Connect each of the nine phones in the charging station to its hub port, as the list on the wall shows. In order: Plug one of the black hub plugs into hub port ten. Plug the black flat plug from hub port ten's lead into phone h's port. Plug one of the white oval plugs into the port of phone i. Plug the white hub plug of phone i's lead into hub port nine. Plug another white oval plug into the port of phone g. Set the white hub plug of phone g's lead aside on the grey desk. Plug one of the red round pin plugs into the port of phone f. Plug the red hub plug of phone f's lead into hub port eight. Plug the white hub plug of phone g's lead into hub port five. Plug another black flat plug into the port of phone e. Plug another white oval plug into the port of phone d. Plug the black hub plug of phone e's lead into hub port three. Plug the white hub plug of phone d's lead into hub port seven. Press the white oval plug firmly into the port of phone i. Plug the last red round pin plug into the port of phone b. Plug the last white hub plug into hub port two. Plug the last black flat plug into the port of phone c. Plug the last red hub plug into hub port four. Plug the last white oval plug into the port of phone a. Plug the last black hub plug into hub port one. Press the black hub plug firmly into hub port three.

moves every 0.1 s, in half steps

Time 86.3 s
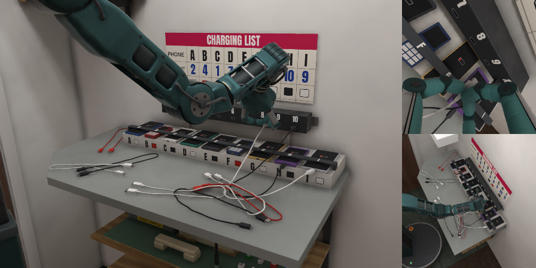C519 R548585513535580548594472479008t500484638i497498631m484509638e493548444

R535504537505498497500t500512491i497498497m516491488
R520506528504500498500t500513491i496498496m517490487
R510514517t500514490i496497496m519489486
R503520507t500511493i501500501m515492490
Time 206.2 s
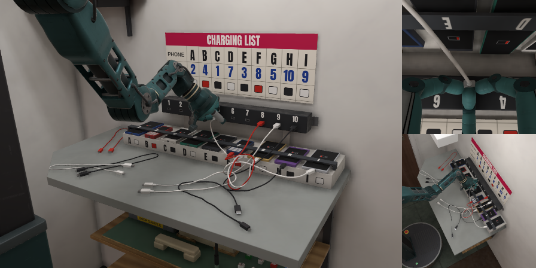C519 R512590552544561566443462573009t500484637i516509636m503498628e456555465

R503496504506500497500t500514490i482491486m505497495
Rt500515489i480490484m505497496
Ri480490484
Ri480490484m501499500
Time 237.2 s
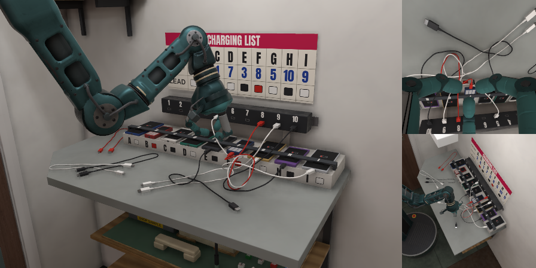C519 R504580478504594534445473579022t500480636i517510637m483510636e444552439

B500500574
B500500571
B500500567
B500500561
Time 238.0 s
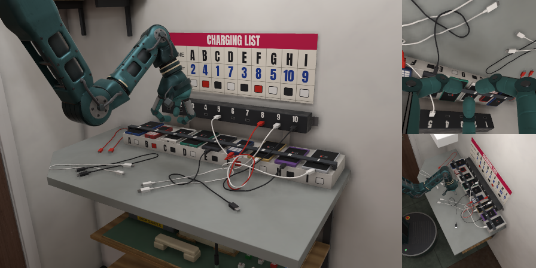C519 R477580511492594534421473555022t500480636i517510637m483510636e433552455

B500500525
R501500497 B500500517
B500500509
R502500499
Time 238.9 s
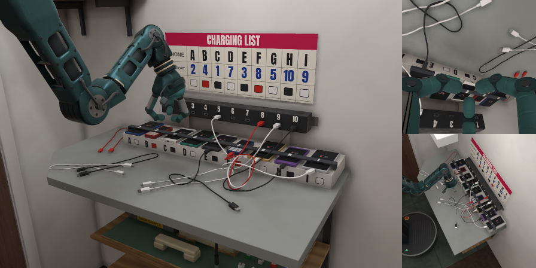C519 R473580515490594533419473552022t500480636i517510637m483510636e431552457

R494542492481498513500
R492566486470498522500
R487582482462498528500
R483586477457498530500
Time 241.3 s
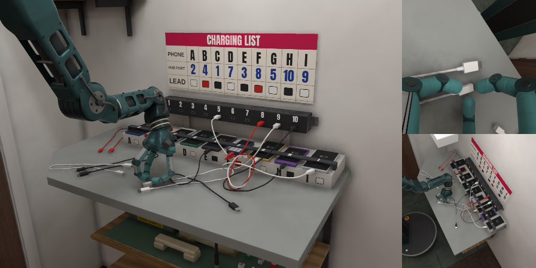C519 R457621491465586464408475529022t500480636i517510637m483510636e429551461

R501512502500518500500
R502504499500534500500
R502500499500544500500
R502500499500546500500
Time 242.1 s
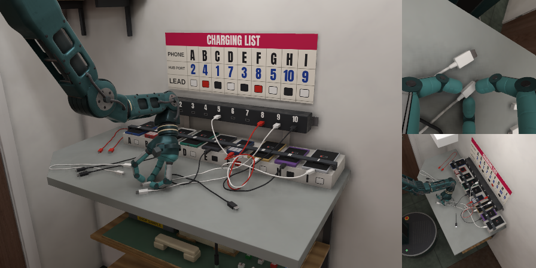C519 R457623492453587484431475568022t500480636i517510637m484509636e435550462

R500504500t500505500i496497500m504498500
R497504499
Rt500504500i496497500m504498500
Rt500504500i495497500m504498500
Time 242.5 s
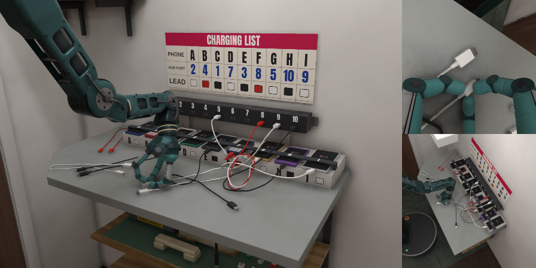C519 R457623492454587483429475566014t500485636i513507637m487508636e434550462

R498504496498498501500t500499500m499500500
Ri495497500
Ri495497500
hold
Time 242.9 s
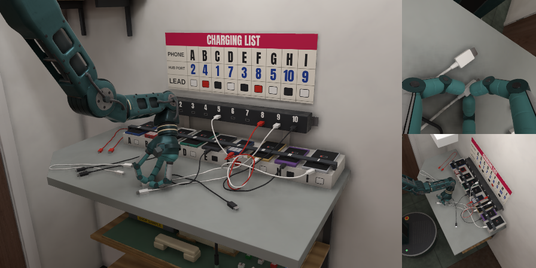C519 R457623492454587482429475566011t500484636i508505637m486508636e434550462

Ri495497500
hold
Ri495497500
Rt500502499i497498498m502499499
Rt500504498i495497496m505497497
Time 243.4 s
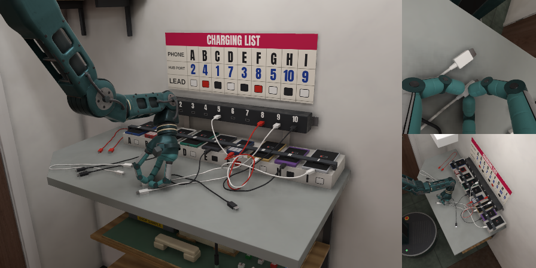C519 R457622492453587482429475566010t500484636i507504637m486508636e434550462

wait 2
Rt500503498m505497497
Rt500504498i497498499m506497497
Ri497498498m507496496
Rt500505497i496498498
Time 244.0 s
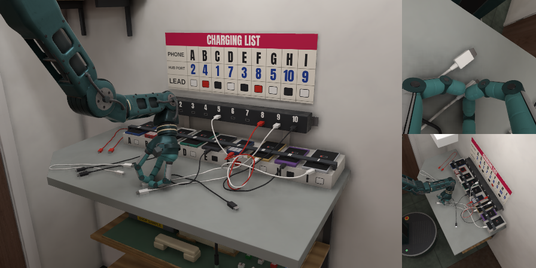C519 R457623492454587482429475566005t500485636i502501633m486508636e434550462

Rt500506497i496498498m508495495
hold
Rt500507496i496498498m510494494
hold
Rt500508495i496497497m511493492
R500504500
R500500500t500510494i495497496m513493491
R503492501
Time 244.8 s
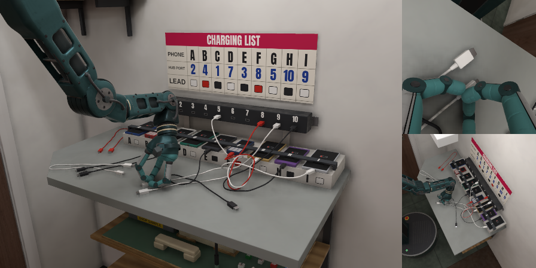C519 R457623492454587482429475566005t500485636i498499630m486508636e434550462

R509478509498504501500t500509495i498499499m511493492
R518464521499510503500t500506497i502501503m508496495
R531452535502520504500t500505497i504502503m506496496
R545446548504530505500
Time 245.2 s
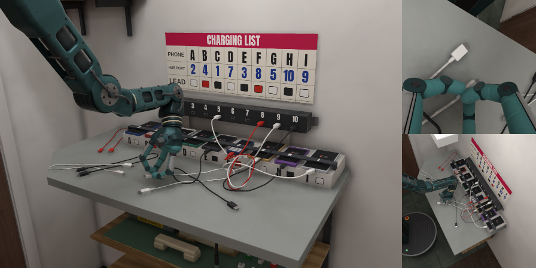C519 R460615496451586486435474571006t500485637i497498631m487508637e438547465

R553452555509540505500
R552462558511548504500
R542474551512552503500
R534484542510554502500
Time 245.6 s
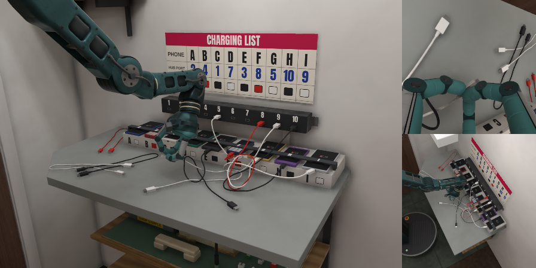C519 R471607509448585510463467587004t500485637i499499631m487508637e450538471

R524494535506556499500
R522498534504556498500
R516504530501556502500
R515506528501556502500
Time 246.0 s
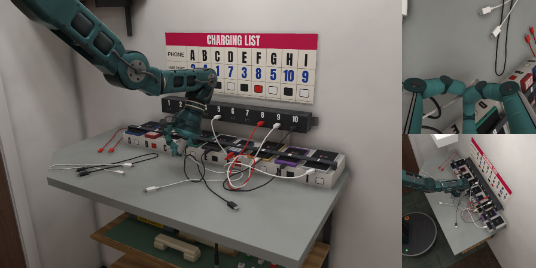C519 R476606517457584533502464593004t500485637i499499631m487508637e455535471

R511506526499556503500
R508506523499556503500
R508504523497556503500
R507502521497556503500
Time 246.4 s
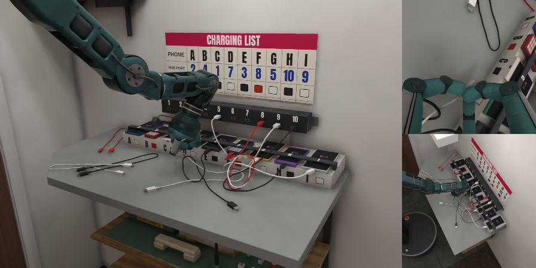C519 R478608523473584547541466585004t500485637i499499631m487508637e454538468

R506500519497556503500
R504500518495556504500
R503496516495556504500
R503494516496556506500
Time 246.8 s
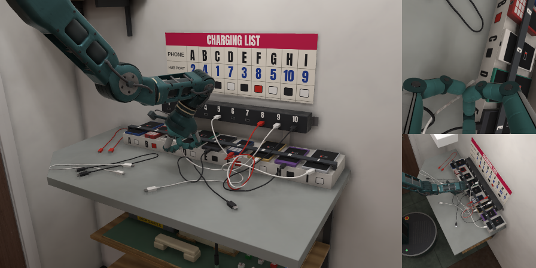C519 R480607527492585552573470561004t500485637i499499631m487508637e449542464

R503494516494556507500
R503494516493556505500
R504496520497556503500
R505500522497554503500
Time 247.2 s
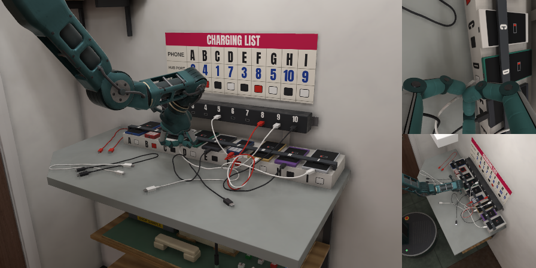C519 R481606531510587548593475527004t500485637i499499631m487508637e445546462

R510500522499548503500
R510502522501542502500
R509502520500532500500
R508504514500522500500
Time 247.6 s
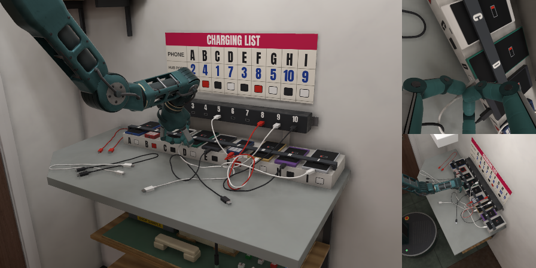C519 R483607536523588542597476496004t500485637i499499631m487508637e442546463

R498508496502512499500
R487512482
R487518482
R493520490
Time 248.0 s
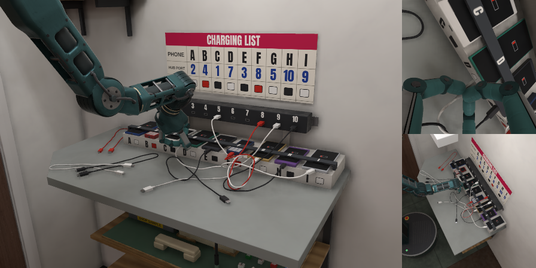C519 R482609534525587541597476491004t500485637i499499631m487508637e440549460

R498516495
hold
hold
hold
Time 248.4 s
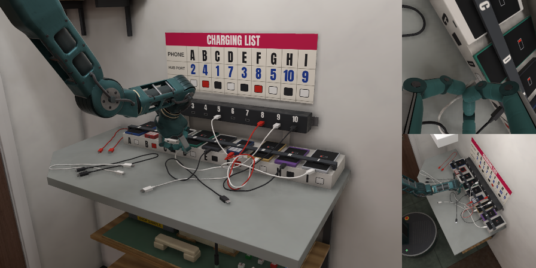C519 R482611533525587541597476491004t500485637i499499631m487508637e439549460

R501500508496498502500
R503500516494498501500t500506496i500500501m507496495
R505500515
R504500509498500501500
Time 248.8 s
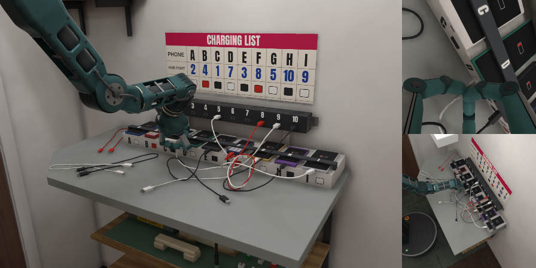C519 R482611535525589539597476493004t500485637i499499631m487508637e441547463

R503498503
R503496501
hold
R501502502
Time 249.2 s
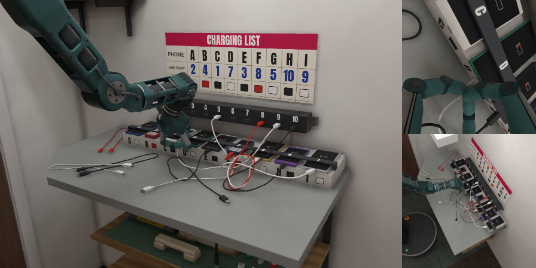C519 R483611536524589539597477493004t500485637i499499631m487508637e442546464

R502502504
R502500505
Rm508495495
R504500505t500507495i499499499m509495494
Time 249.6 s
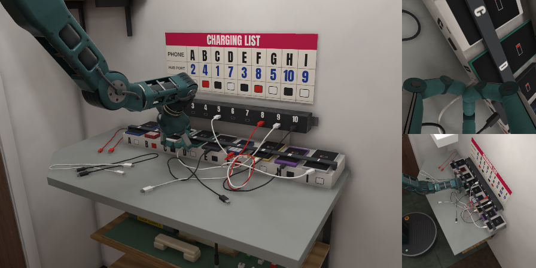C519 R483611536524589539597477493004t500485637i499499631m487508637e442546464

Rt500508494i497499498m510494493
Rt500510494i496498497m512493492
R502498504t500511492i496497496m513492490
Ri495497496m514492489
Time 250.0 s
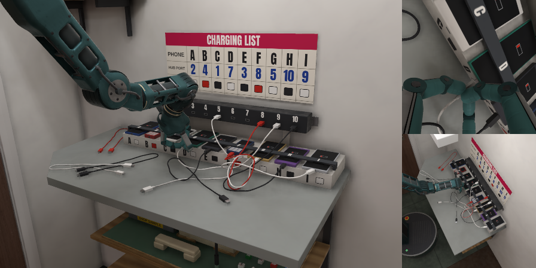C519 R483611536524589539597477493005t500485637i497498630m487508637e443545464

Rt500513490i494497494m516490487
Rt500516488i493496492m519489483
Ri494497494m520488483
R505498507t500517487i496498497m521488482
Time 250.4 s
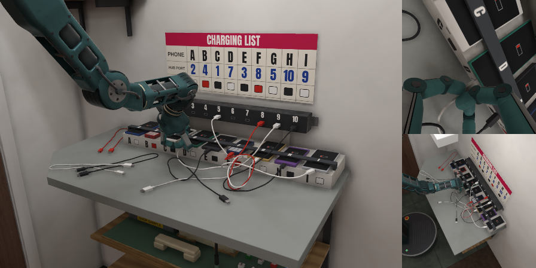C519 R483611536524589539597477493011t500486637i490494623m487508637e443546464

R507498510502500499500i498499501
R507498510514500492500
R507496510527500482500
R507496510533500476500
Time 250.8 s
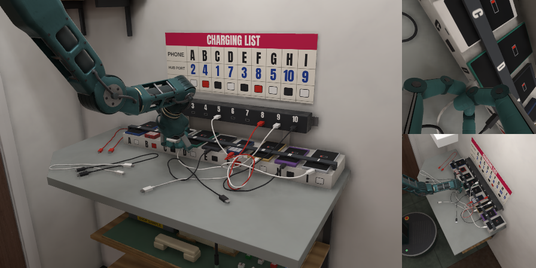C519 R483611537529584546596472491012t500486637i488493624m486508637e439549460

R507494512536500478500
R507496512534500478500
R508496514532500479500
R507498510520500487500
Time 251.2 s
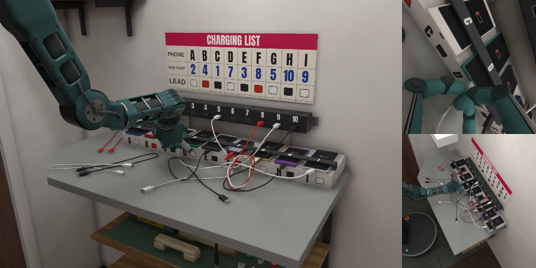C519 R484610538540566564591461483012t500486637i488493624m486508637e432554451

hold
Rt500517488i499499499m523487481
hold
hold
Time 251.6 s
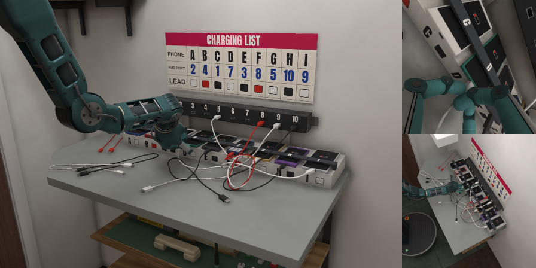C519 R484610538542563566590460482013t500486637i488493623m486508637e431555450

R503498507t500512491i506504504m517490486
R502500504t500502496i519511510m506496494
Rt500495499i524514512m498501499
Rt500494500i519511509m497502499
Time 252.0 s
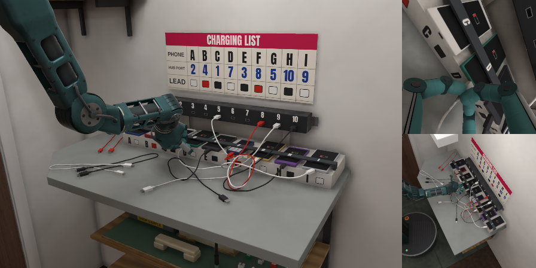C519 R484610538542562566590460481004t500485636i501500630m486508636e431555450

R498498501t500494501i516509506m496502500
R496498495t500497500
R497498493
R498496495t500501500
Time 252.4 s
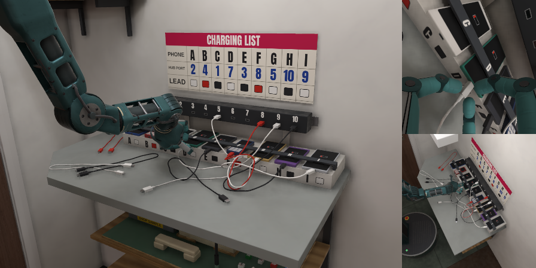C519 R484610538542562566590460481022t500480636i516509636m483510636e430555449

R498498496m501500500
R499500498
hold
hold
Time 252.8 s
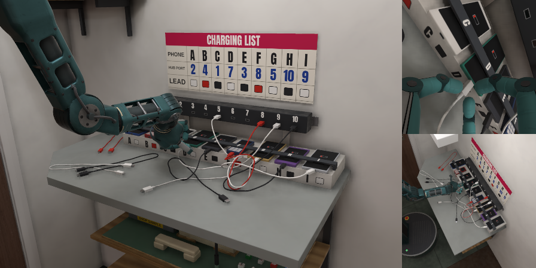C519 R483610537542562566590460481022t500481637i516509636m483510636e430555449

R499490498
R498480496
R494470492
R494464487500502500500
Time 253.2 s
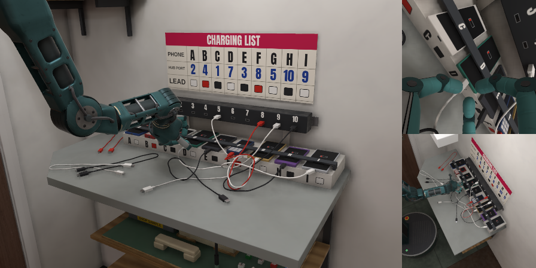C519 R483605536542562566589460481021t500481637i516509636m483510636e429556447

R500474480497512503500
R507488471495524509500
R512492453492538512500
R516492438489550516500
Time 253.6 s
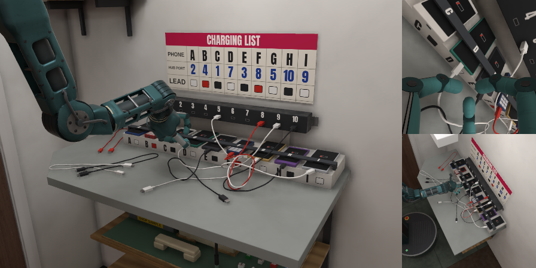C519 R485602527550568553586465464021t500481637i516509636m483510636e425557444

R518492431490560517500
R520498432492564517500
R524506435494564516500
R525510439496564515500
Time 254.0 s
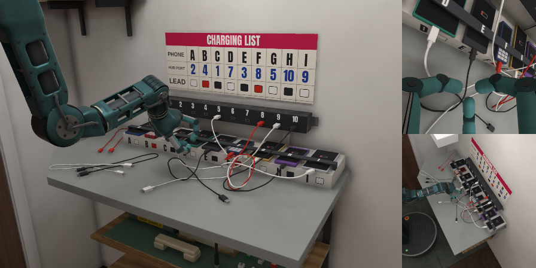C519 R490602512559578523565472429021t500481637i516509636m483510636e421558440

R523514437497566512500
R521514438499566512500
R518512437499566512500
R517510435498566510500
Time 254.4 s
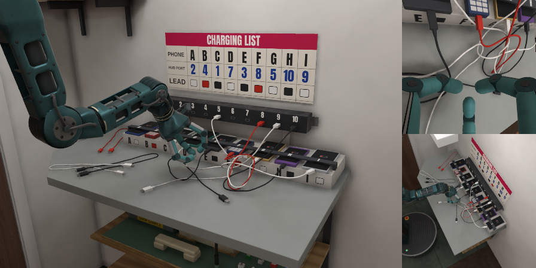C519 R494605497555583493526475407021t500481637i516509636m483510636e420559438

R516510438500566509500
R515510441500566509500
R516512443501566506500
R515514445500566504500
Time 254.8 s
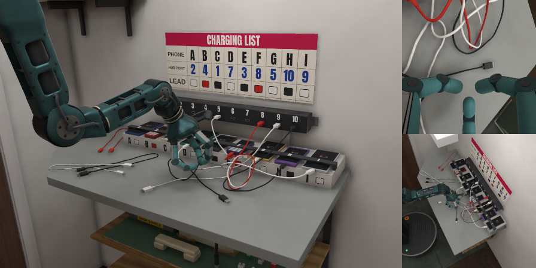C519 R497607483541586469479475405021t500481637i516509636m483510636e422558439

R513516450500558504500
R513514459499548503500
R510510467500538500500
R506506478500526500500
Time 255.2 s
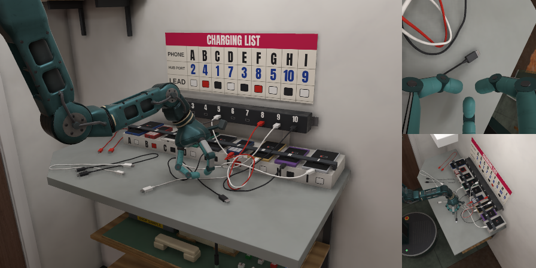C519 R499610475527587458452475416021t500481637i516509636m483510636e425558441

R502504490500514500500
hold
hold
hold
R514502492500498500500t500498500i502501500m498501500
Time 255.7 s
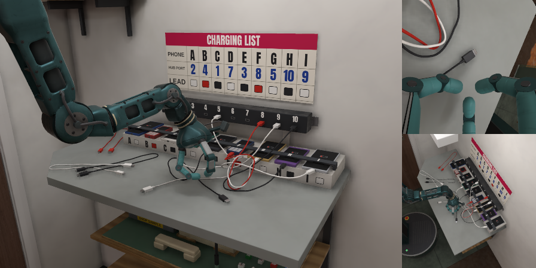C519 R499610474525587456446475419021t500481637i516509636m483510636e426557442

R529508483500494500500
R540514476500484500500t500498500
R541520473500476500500
R536522478502472499500
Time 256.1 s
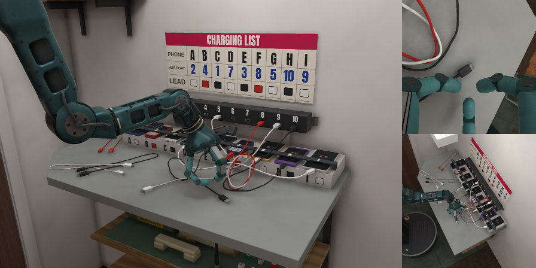C519 R506613470528587458453475415025t500479637i518510636m482511636e428557441

R528522483501474497500
R518526487499480498500
R512530493500488500500
R507528497
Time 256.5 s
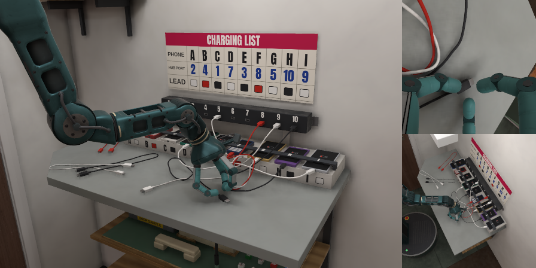C519 R512619467535586464468475408026t500479637i518511636m482511636e429557439

R504522498500500500500
R500512500500516500500
R501504502502532499500
R501500502502538499500
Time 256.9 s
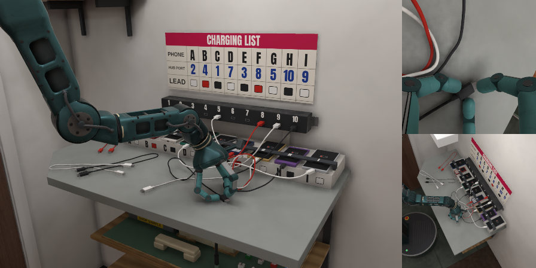C519 R512622466531587461458475412026t500479637i518511636m482511636e431556441

R500500500500536500500
R501502502
R498506501500502500500t500504500i498499500m502499500
R497504499500496500500t500506500i496498500m504498500
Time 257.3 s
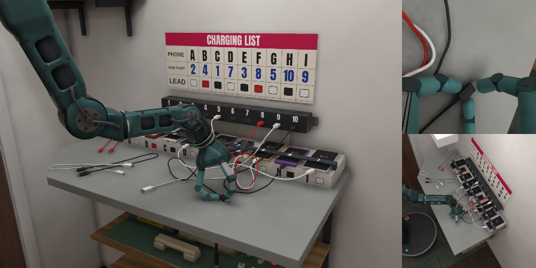C519 R512623467525587456445475420025t500479637i518511636m482511636e433556443

hold
Rt500504500i496498500m504498500
Rt500499499i496498500m499500500
Rt500499499i496498500
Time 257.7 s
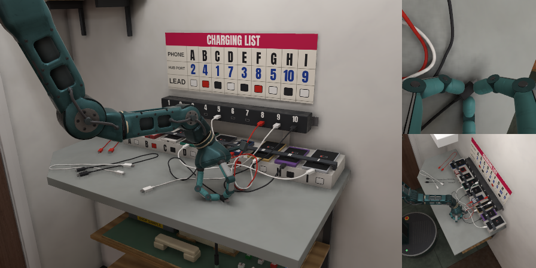C519 R512623467525587457446475419017t500483637i514508636m484509637e433556443

Ri496498500
R502502499i496497500
Ri496497500
Ri496497500
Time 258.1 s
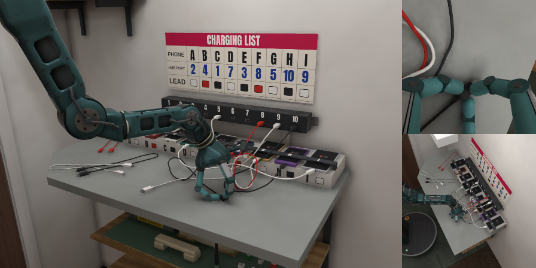C519 R512623466525587457446475419015t500482636i509505637m484510636e433556443

Ri495497500
hold
Ri495497500
Rt500502499i498499498m502499499
Rt500504498i496498496m505497497
hold
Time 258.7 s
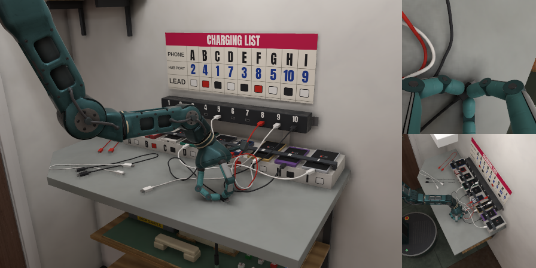C519 R512622466525587457446476419010t500484636i504503635m484509636e433556443

R498504501i497498498
Rt500504498i498499499m505497497
Ri498499499m506496497
Rt500505497i497498498m507496496
hold
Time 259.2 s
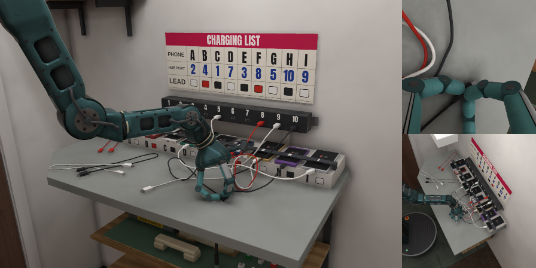C519 R512623466525587457446476419007t500484636i501500632m484509636e433556443

Rt500506497i497498498m509495495
Rt500507496
Rt500508496i497498498m510494494
Rm511494493
R500502500t500509495i497498498m512493492
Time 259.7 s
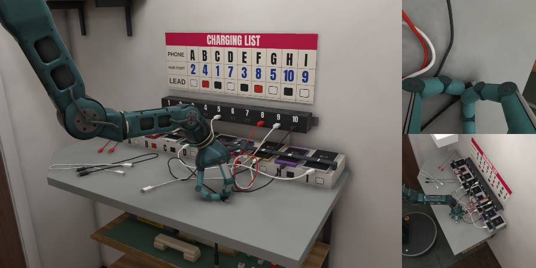C519 R512622466525587457446476419009t500484636i497498630m484509636e433556443

R500498500t500510495i497498498m513492492
R498490501500498500500t500510494i497498498m514492491
R494476501499490498500t500511493i497498498m515491490
R487464506498478496500t500509494i500500501m512493492
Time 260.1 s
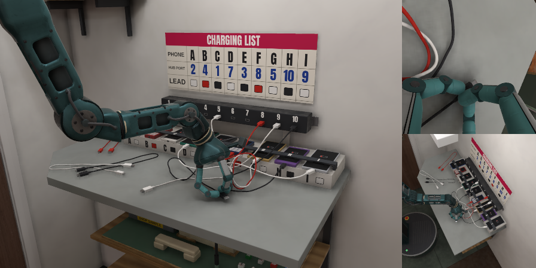C519 R511619467528586458451476417011t500485637i493496628m484509637e431556442

R477454517498466495500t500508496i503502504m510494494
R468446532499456492500t500508495i503501503m511494493
R464446553499448494500t500509494i500500501m513493492
R464450571498446495500t500511493i498499498m515492490
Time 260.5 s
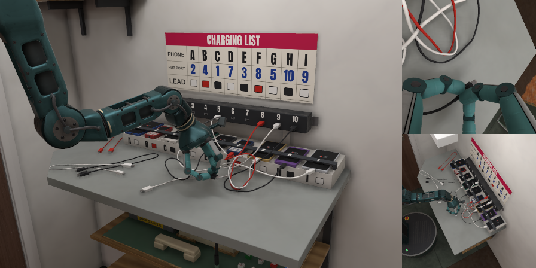C519 R505607476545584470481477405010t500485637i494497630m484509638e423558438

R467456584496448495500t500512492i497498497m516491489
R470460590495450498500t500513491i496498496m518490487
R471462594497450497500t500514490i496497496m519489485
R471464594497452499500
